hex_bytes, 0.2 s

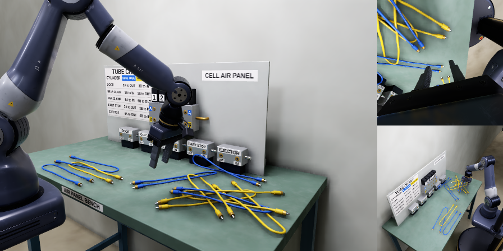R -89 266 789, -27 95 17, -56 -1 -83, 46. Base. Camera 390, 0 20 98, 100 1 0

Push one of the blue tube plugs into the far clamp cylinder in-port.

7136D086570B78355D9D5800800800
